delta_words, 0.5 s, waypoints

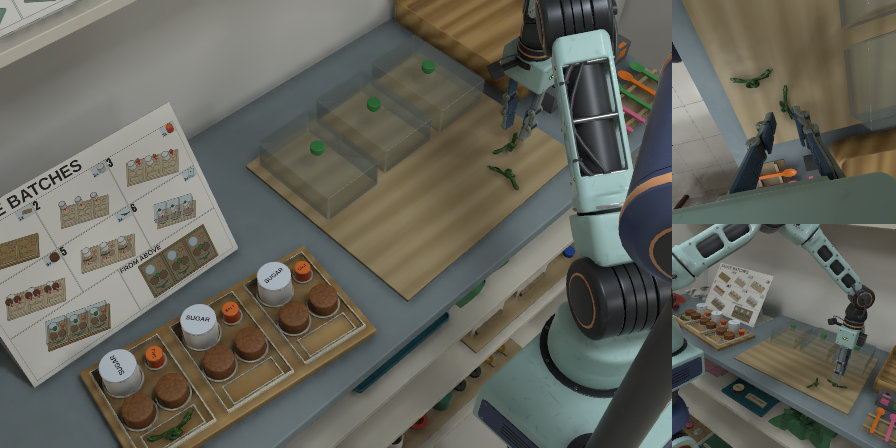R 355 1176 1174, 0 100 -2, -68 1 74, 31. Base. Camera 1251, 0 79 62, 100 0 0

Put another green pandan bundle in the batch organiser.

R left 1 down 47 tipaway 1
